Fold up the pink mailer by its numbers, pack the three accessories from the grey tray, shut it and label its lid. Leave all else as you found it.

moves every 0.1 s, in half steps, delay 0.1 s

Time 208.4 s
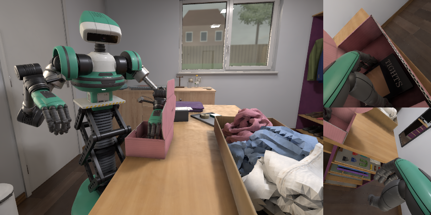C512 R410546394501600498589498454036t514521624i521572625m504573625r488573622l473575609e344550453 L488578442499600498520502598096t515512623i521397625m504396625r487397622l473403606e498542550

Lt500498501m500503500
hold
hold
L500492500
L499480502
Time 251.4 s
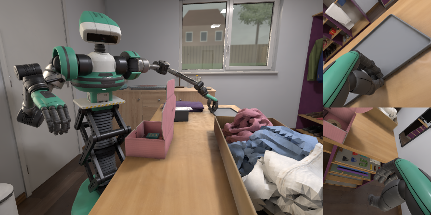C512 R410546394501600498589498454036t514521624i521572625m504573625r488573622l473575609e344551453 L595578574501600499401501513000t516460624i521446625m505447625r488448621l472450609e502495614

L499508506
L502500501500500500500
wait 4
Lt500484494i499510496m500504498r500501500
Lt500496499i500502500m500501500r500501500
Lt500501500i500499500m500499500r500499500l500499500
Lt500501500i500499500m500498500r500498500l500498500
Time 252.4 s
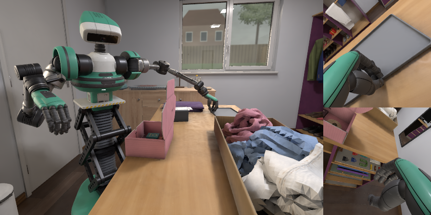C512 R410546394501600498589498454036t514521624i521572625m504573625r488573622l473575609e344551453 L595578574501600499401501513000t516460624i522446626m504446625r488447621l472450609e501495614

Lt500501499i500498499r500497500l500497500
L500502500t500502500i500497500m500497500r500497500l500497500
Lt500507500i500492500m500493500r500493500l500493500
Lt499512500i500486500m500489500r500489501l500484500
Lt499510500i499485500l500486500
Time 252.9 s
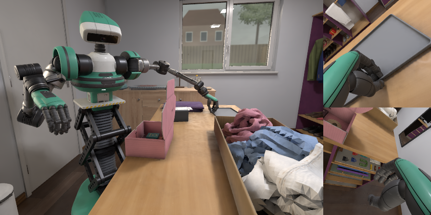C512 R410546394501600498589498454036t514521624i521572625m504573625r488573622l473575609e344551453 L595578574501600499401501513007t516464624i521443625m504442625r488443621l472445609e502495614

Li499488500r500493501
Li499493500r500497500l501496500
hold
Li500499500l500499500
Li500501501m499499501
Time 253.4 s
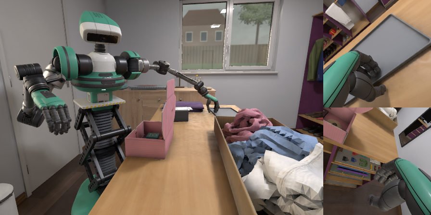C512 R410546394501600498589498454036t514521624i521572625m504573625r488573622l473575609e344551453 L595578574501600499401501513029t515474624i520427625m504433625r488433622l472431609e501495614

L499498502i500503501
L498492504
L497480505502500501500i501504500
L498456504i501503500
L499440502i500503500
L500442500
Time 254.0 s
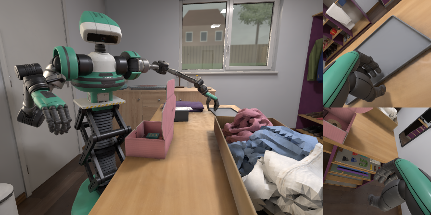C512 R410546394501600498589498454036t514521624i521572625m504573625r488573622l473575609e344551453 L595573575500600500401500513028t515474624i521431626m504432626r488432621l472430609e500494616

L498458499
L500480500
hold
L500500500
hold
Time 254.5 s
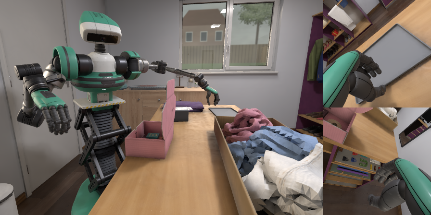C512 R410546394501600498589498454036t514521624i521572625m504573625r488573622l473575609e344551453 L595564575500600500401500513027t515474624i521433626m503432626r488432621l472430609e498494618

hold
L500498496
L501492489498502499500
L502486479496504498500
L501480467496504498500
L500476457496506498500
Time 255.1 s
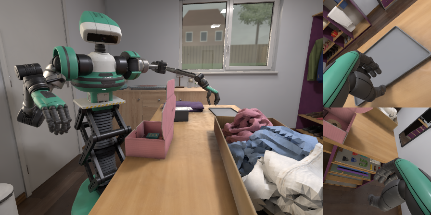C512 R410546394501600498589498454036t514521624i521572625m504573625r488573622l473575609e344551453 L595562573501600499401501514027t515474624i521433626m503432626r488432621l472430609e498494618

Re500500500 L498472447496508500500e513486488
L495468435494508499500e513486484
L490470423491510500500e514490485
Re498498504 L486466414489512499500e515490483
L479466406488512501500e516492481
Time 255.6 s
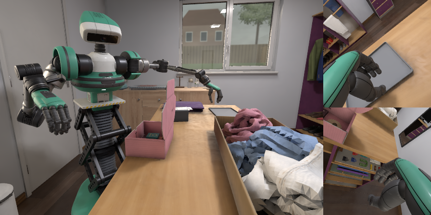C512 R410546394501600498589498454036t514521624i521572625m504573625r488573622l473575609e344550453 L594555556501600493402503521027t515474624i521433626m503432626r488432621l472430609e501492614

Re500502500 L471472400487512503500e518496478
L464468394485514503500
L454476393486516506500
L447472392483516507500
L441474396481514511500
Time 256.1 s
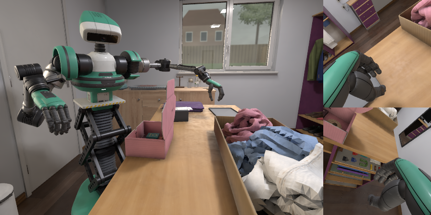C512 R410547394501600498589498454036t514521624i521572625m504573625r488573622l473575609e344550453 L585547528497598481406504533027t515474624i521433626m503432626r488432621l472430609e506491609

L436476402480514512500e514510478
L432476409480514512500e512512481
L431478420479512514500e508510484
Re501498498 L433474430481510515500e505536489
L435474442481508515500e502544492
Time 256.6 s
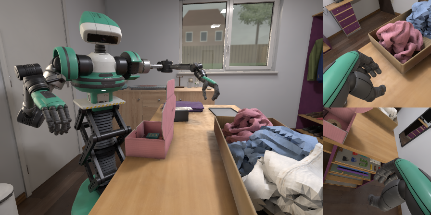C512 R410547394501600498589498454036t514521624i521572625m504573625r488573622l473575609e344551453 L566540501483592465410500544027t515474624i521433626m503432626r488432621l472430609e510493604

L427474445477508519500e498552495
L424466450473506522500e494554499
L431464463476504521500e489552503
L449468481479502519500e487540507
L464472491484500514500e489526508
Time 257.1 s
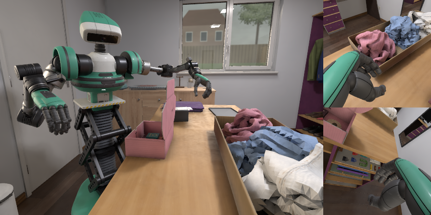C512 R410546394501600498589498454036t514521624i521572625m504573625r488573622l473575609e344551453 L550533489468581452413495549027t515474624i521433626m503432626r488432621l472430609e509503602

L472476497486498511500e489522508
L478478500488498510500e488520510
L482480504491498509500e489518508
L486482506492498507500e489516508
L490486506493498505500e492512507
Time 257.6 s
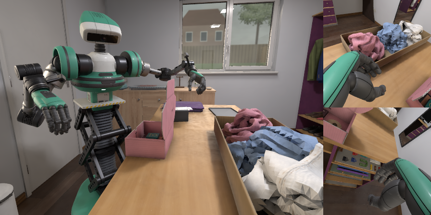C512 R410546394501600498589498454036t514521624i521572625m504573625r488573622l473575609e344551453 L543526488461571441413493548027t515474624i521433626m503432626r488432621l472430609e506509605

L493490505495500504500e495506506
L495494504496500503500e495506504
L498494504
L499498502499500502500
hold
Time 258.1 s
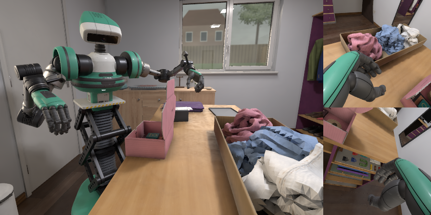C512 R410546394501600498589498454036t514521624i521572625m504573625r488573622l473575609e344551453 L541524489460567438413492548027t515474624i521433626m503432626r488432621l472430609e504512606

hold
R515492497507506495500
R533484492516516490500
R556476486528526485500
R574470482535534480500
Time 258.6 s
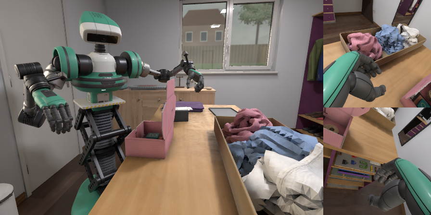C512 R413545393505600503586497449036t514521624i521572625m504573625r488573622l473575609e348551451 L541523489459567438413491548027t515474624i521433626m503432626r488432621l472430609e504511606

R582466479538538474500
R582466481539540473500
R581466483535540471500
R580466485531540466500
R577466486527540464500
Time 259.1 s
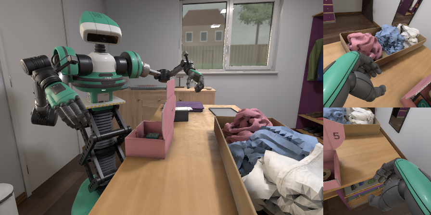C512 R433537389530591529566503425036t514521624i521572625m504573625r488573622l473575609e368548444 L541523489459567438413491548027t515474624i521433626m503432626r488432621l472430609e505511606

R572470487526538466500
R556478491521532472500e534504517
R538484492515522480500e507502508
R518492496505512489500e497500501
hold
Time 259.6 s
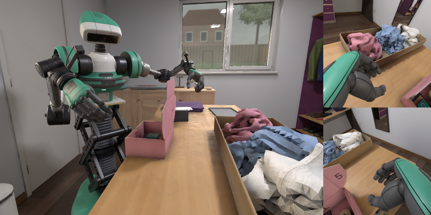C512 R453529386564569533539508408036t514521624i521572625m504573625r488573622l473575609e379549447 L541523489459567438413491548027t515474624i521433626m503432626r488432621l472430609e504511606

R499500502500500500500
hold
R500496500 L500498500
R498486499e488486496 L499486502e497520489
R497474501498500499500e479470494 L499472502e490532479
R497470501e475462496 L497468501e489524477
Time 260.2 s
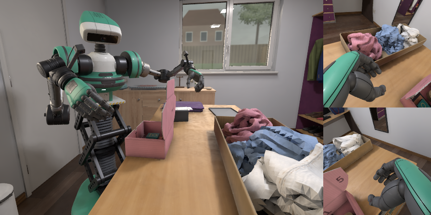C512 R455527385567567533536509407036t514521624i521572625m504573625r488573622l473575609e378548447 L541522489459567438413491548027t515474624i521433626m503432626r488432621l472430609e504513605

R499482502500500500500e478470495 L497482501e491520478
R500496500502500501500e483486494 Le494522481
Re491498495 L503504499
hold
hold
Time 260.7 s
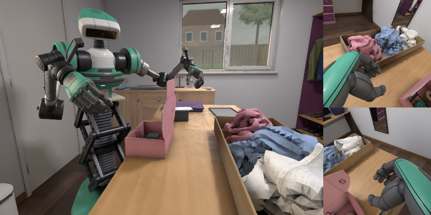C512 R454523385567567533536509407036t514521624i521572625m504573625r488573622l473575609e373542446 L541518489459567438413491548027t515474624i521433626m503432626r488432621l472430609e502519600

R499498502
B500499501
B500494506
B499487514
R497500496 B499478523
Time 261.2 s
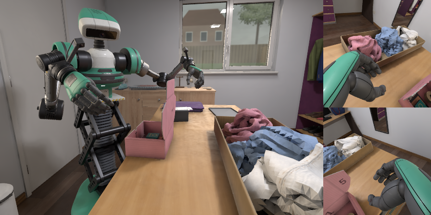C512 R455523386567567533537509407036t514521624i521572625m504573625r488573622l473575609e373542445 L541518490459567437413491548027t515474624i521433626m503432626r488432621l472430609e501519600

B499469532
B499462540
B499456546
B500451551
B500446556
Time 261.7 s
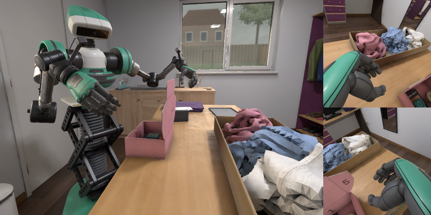C512 R460523383563567540547509412036t514521624i521572625m504573625r488573622l473575609e372542431 L533518496467567433408491537027t515474624i521433626m503432626r488432621l472430609e479519602

B500443560
B500441562
B500441563
L501500498 B500442562
B500444559
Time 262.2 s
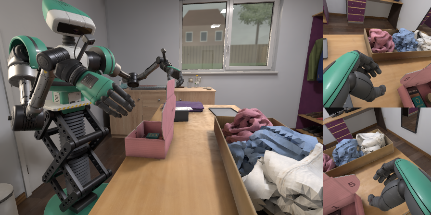C512 R471523378551567554567509426036t514521624i521572625m504573625r488573622l473575609e374542405 L515518506484567427401491514027t515474624i521433626m503432626r488432621l472430609e440519596

B499447556
B499451551
B499457545
B499463539
B499471531
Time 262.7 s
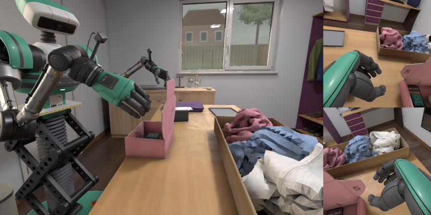C512 R482523376539567564581509442036t514521624i521572625m504573625r488573622l473575609e381542384 L498518510499567425401491493027t515474624i521433626m503432626r488432621l472430609e407519584

B499479523
B500487514
hold
hold
hold
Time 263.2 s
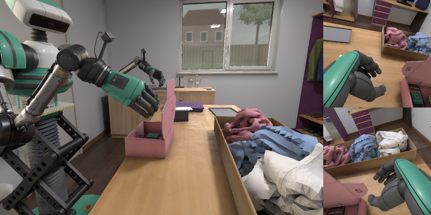C512 R486523377534567566585509448036t514521624i521572625m504573625r488573622l473575609e385542376 L492518512505567426401491486027t515474624i521433626m503432626r488432621l472430609e395519578

hold
hold
hold
hold
hold
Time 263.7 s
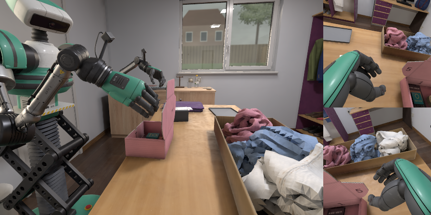C512 R486523377534567566585509448036t514521624i521572625m504573625r488573622l473575609e385542376 L493518512505567426401491486027t515474624i521433626m503432626r488432621l472430609e395519578

L501500498
L510504485t500504500i500495500m501495500r500495500l500495500
L522508466
L538516443t500504500
L553520428
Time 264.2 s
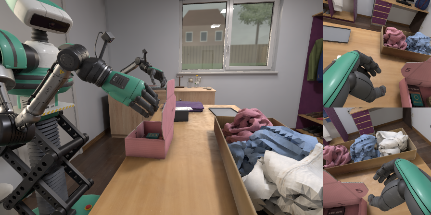C512 R486523377534567566585509448036t514521624i521572625m504573625r488573622l473575609e385542376 L495519508504567426401491486033t515477625i521429626m504429626r487429621l472426609e398518577

L555522423
L551522427
L540516444
L526510462
L512506481
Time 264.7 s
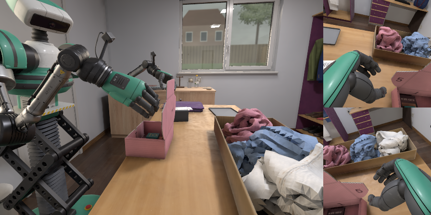C512 R486523377534567566585509448036t514521624i521572625m504573625r488573622l473575609e385542376 L508525489504567426401491487037t515479624i521428626m504427626r487427621l472425609e414523564

L505502496
hold
hold
R511508505t501501500i500498500m500497500r500497500l500497500 L505506489t500497500i500503500m500503500r500503500l500502500
R523516512500502500500t501502500i500499500m500499500 L515514479t501494499i500504499m500502499l500503500
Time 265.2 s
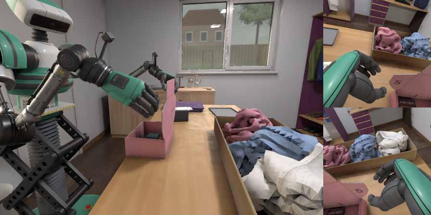C512 R486523377534567566585509448036t514521624i521572625m504572625r488572622l473575609e385542376 L510526487504567426401491486036t515479624i521428626m504427626r487427621l472425609e416524561

R536526518t501512498i500494499m500497499 L524526465500498500500t500497500i500502500m500503500r500502500l500502500
R544534525500502500500t500502500i500499500m500499500 L528534454500496500500l500501500
R535536529t500507499i500496500m500497500 L519534454
R521532533t500496501i500501501m500500501 L508532459
R510530534t500497501 L497530462
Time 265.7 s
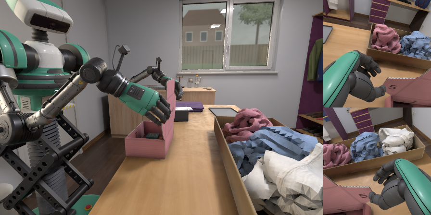C512 R496531383535567566584509447025t515528623i521568625m504569625r488570622l473572609e388542380 L516534476505567426402491485030t515475624i521430626m504431626r488430621l472428609e420527553

R505528534 L492530467
R502522526 L493524474
R503514520 L495516484
R502508510 L497508492
hold
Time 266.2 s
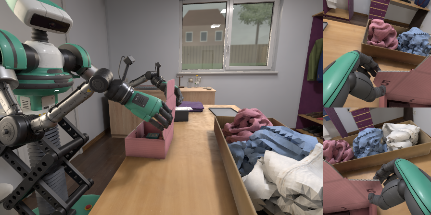C512 R497537390535567566584509446030t515525625i521569626m504570626r488570622l473572609e387545385 L514540469505567426402491485030t515475624i521430626m504431626r488430621l472428609e420531549

hold
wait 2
Rt500503500i500496500m500497500r500497500l500497500 Lt500497500i500504500m500504500r500503500l500503500
Rt500505500i500494500m500494500r500494500l500495500 Lt500495500i500506500m500506500r500505500l500505500
Rt500505500i500494500l500495500 Lt500495500i500506500m499506500l500505500
Rt500505500i500494500m500494500r500494500l500495500 Lt500495500i500506500m499506500r500505500l500505500
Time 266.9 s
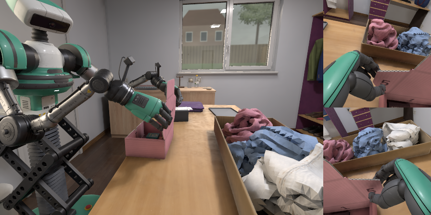C512 R497538390535567566584509446022t515528625i521564626m504566626r488566622l473569609e386545385 L514540469506567426402491485023t515472624i521435626m504435626r488433621l472431609e420531548

Rt500504500i500494500m500494500r500494500l500495500 Lt500496500i500506500m500506500r500505500l500506500
Rt500504500i500494500m500494500r500494500l500495500 Lt500496500i500507500m500506500r500505500l500506500
Rt500505500i500493500m500494500r500497500l500495500 Lt500496500i500507499m500507499r500505500l501506500
Rt500505500i500493500m500494500r500500499l500495500 Lt500495500i500507499m500507499r500505500l501506500
Rt500505500i500494500m500494500l500495500 Lt500495500i500506500m500506500r500505500l500506500
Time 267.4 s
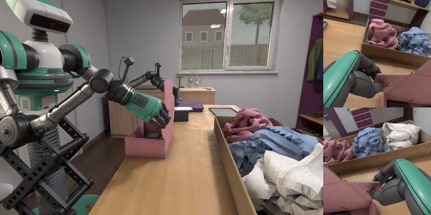C512 R497538390535567566584509446007t515534625i521555626m504557626r487559622l473561609e386545385 L514540469506567426402491485007t515466625i521444625m504444626r488441622l472440609e420531548

Rt500505500m500499499l500495500 Lt500499499i500502500m500501499r500506500l500506500
Rt500507498i500495498m500497498l500492500 Lt501492497i500502498m500502498r500507500l500506500
Rt501514495i500493497m500495497r500499500l500492500 Lt502485494i500505497m501504497
Rt502520491i499490495m500493496 Lt502480493i500507497m501506497r500504499
Ri499492496m500495497 Lt502482493r501505498
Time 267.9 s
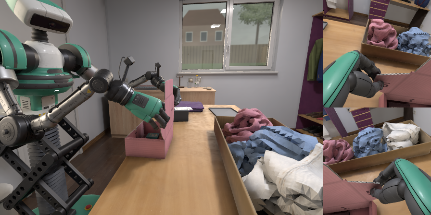C512 R497538390535567566584509446000t515537625i521549625m504554625r487559621l472551609e386545385 L514540469506567426402491485001t515463624i521449624m504445625r487447623l472448610e420531548

R500498500t503522492i499490496m500494498r500499500 Li499507497m500507497
Rt503522492r500499500 Lr501506497l500501500
Lt502483494
hold
Rr500499500
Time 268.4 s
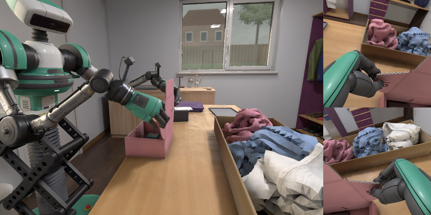C512 R497538390535567566584509446000t515537624i521548625m504553625r487558621l473549609e387545385 L514540469506567426401492485000t515462624i520450624m504446625r487448622l472450610e420531548

hold
R498498499
hold
Rr500499500
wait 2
R492498503498510499500e485506494 L491498500500490500500
R484498510499520497500t503520493i499492497r500499500e471512490 L480500499500480500500t502484494i500505497
R473498518499530497500t503519493e465522507 L467502494500468500500t502485495i500505498m501505498
R465500525500540500500e462526517 L458504490499460502500
